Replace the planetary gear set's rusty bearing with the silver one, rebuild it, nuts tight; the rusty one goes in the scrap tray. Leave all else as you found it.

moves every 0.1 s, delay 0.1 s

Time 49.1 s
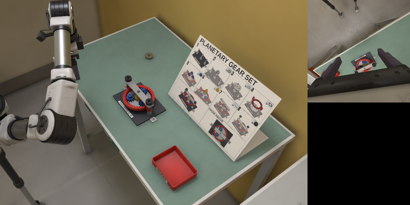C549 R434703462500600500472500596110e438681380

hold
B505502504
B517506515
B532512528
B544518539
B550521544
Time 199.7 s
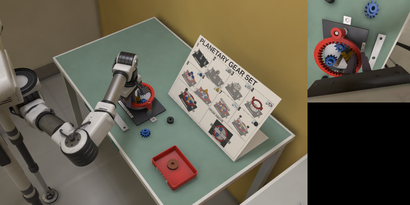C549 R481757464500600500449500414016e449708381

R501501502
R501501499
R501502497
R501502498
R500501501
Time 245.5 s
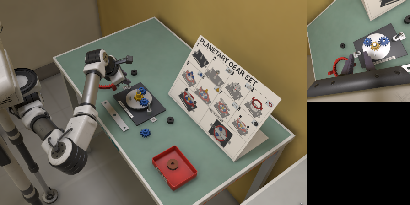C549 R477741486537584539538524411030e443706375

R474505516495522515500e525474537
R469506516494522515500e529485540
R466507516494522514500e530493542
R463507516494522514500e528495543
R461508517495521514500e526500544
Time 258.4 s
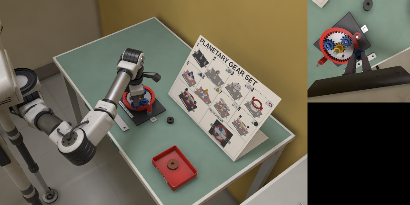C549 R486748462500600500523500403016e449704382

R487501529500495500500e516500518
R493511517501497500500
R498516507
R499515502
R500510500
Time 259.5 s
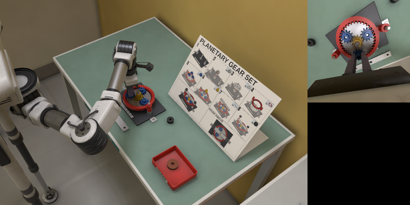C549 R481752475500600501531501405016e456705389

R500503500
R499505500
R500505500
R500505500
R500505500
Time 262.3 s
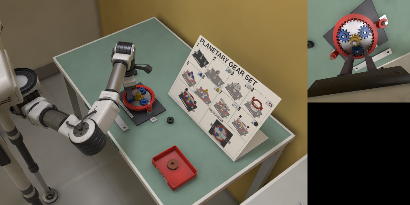C549 R479752474500600500520500402040e454704388

R478507479500550500500
R477511478500552500500e471487479
R478519479500551501500
R481525481500546501500
R487527487500532500500
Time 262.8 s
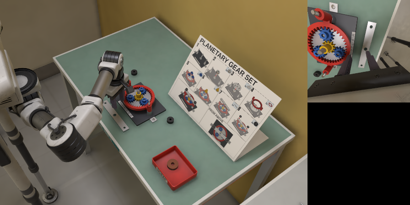C549 R468757463501600500439500420042e441697378

R493524493500517500500
R497515498500507500500
hold
hold
R500500500
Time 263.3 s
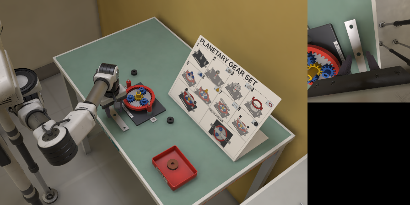C549 R464766460501600500417500444042e437696375

R500501500
R501504500
R501508500
R501510500
R500509500
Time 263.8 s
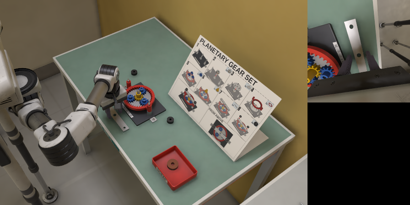C549 R464768460501600500418500443042e437697375

R500505500
hold
hold
R500500500500499500460
R500500500500499500460
R500500500500500500460
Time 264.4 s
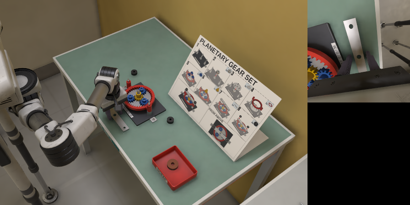C549 R464770460501600500418500443042e438698375

hold
R500500500500500500470
hold
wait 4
R500490500
R502479502
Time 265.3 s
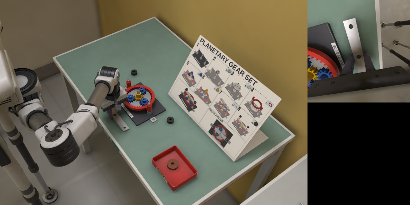C549 R464770460500600500418500443028e438698375

R509468507e507501504
R517463512e517508509
R525464517e522502517
R531468521
R535472525
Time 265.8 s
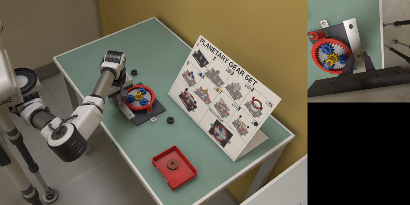C549 R474752466500600500418500443028e445696381

R535476525
R532484523
R526493518
R517503512
R508509506
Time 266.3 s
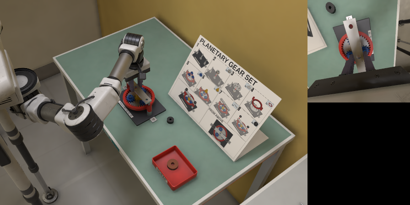C549 R488745476500600499418500443028e453692393

R503508502
hold
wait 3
R500500499
R500501499
R500503499
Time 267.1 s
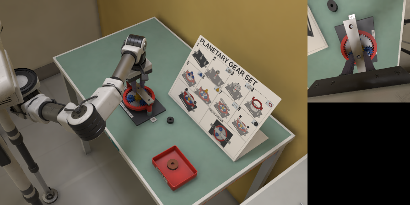C549 R489748477500600500418500443028e455693394

R500505500
R500506500
R500505500501500500500
R500505500
R501504500
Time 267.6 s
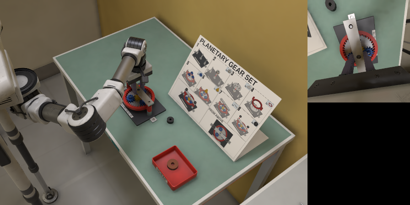C549 R489751477500600500418501443028e455695393

R502503500
R501501500
R499501500
R497501499
R498501499
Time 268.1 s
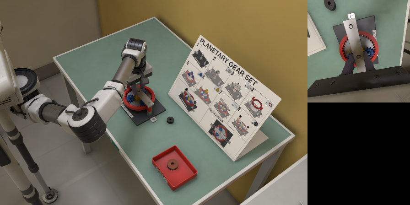C549 R489752477501600501418501443028e455695393

R500501500
R501503500
R500503500
R500502500
hold
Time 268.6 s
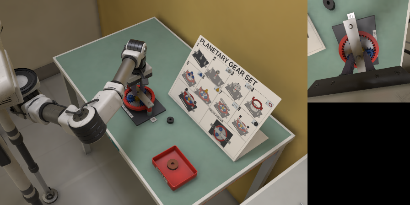C549 R489753477500600500418501443028e455696393

hold
R500501500500500500514
hold
hold
hold
hold
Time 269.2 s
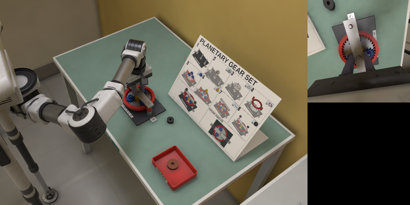C549 R489753477501600500418501443033e455696393

hold
hold
hold
R500490500
R502481499500496500500
R508480494500484500500e501502500
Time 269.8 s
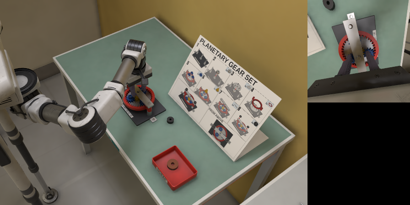C549 R489750477501600500418501443042e455694393

R515486489500470500500e503511497
R522493484500457500500e504518495
R526498481500449500500e505522495
R528503479500445500500
R528505479500443500500
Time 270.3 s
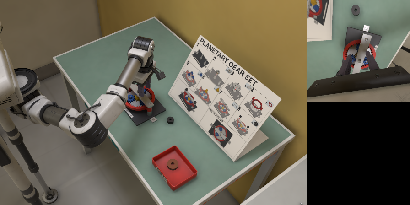C549 R498745471500600501462501408042e456701392

R527507479500443499500e500507497
R527507480500443499500e499502498
R528509479500443499500
R528514479500444499500
R527523480500446499500
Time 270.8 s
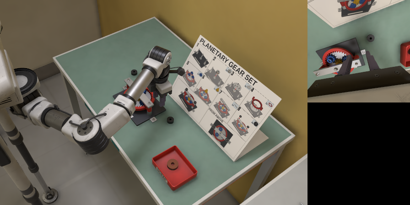C549 R512749460499600501558501418042e457707390

R524530482500450499500
R517532488500465499500
R509529494500481499500
R503517498
hold
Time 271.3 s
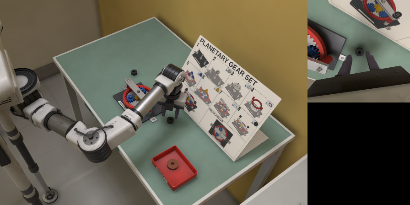C549 R522763452499600501597501476042e459718389

R500500500
hold
R500501500
R500505500
R501510501
R501513501
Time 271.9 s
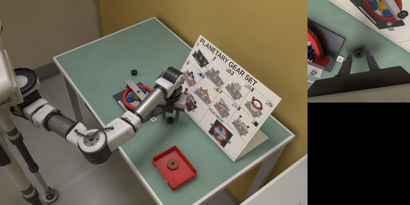C549 R522765452500600501597500477042e459719389

R501512501
R500508500
hold
hold
R500499500500500500460
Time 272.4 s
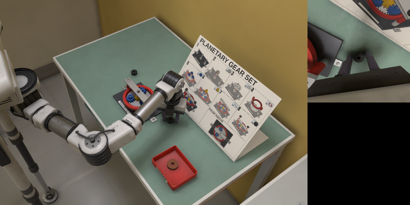C549 R522770452500600501597500477042e459721389

R500500500500500500460
R500500500500500500460
hold
hold
R500500500500500500471
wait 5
R498489500500495500500
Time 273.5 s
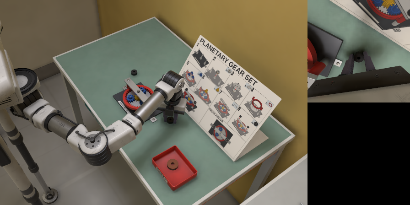C549 R522770452500600501597500477029e459721389

R496479501500487500500
R491472503499472500500
R486472505499458500500
R484474506500449500500e495479498
R483477506500447500500e494480497
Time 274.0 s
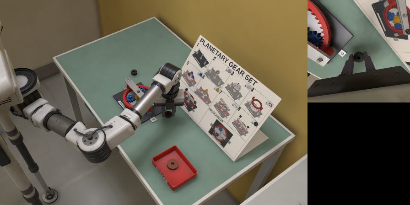C549 R518759454500600500597500522029e458714388

R483479506500447500500e492473498
R483480507500447500500e494480499
R484480506500448500500e496489499
R483481506500447500500e495485500
R483483506499447501500e495486500
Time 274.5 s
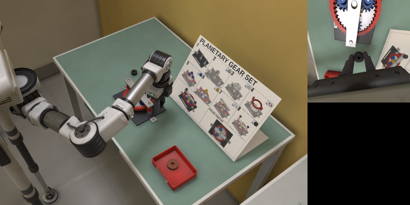C549 R510749457500600500548500588029e455706388

R483486506499447500500e498495500
R484493506500449500500e501505499
R486500505500454500500e497496498
R490508504500468500500e496495497
R495513502500483500500e498500498
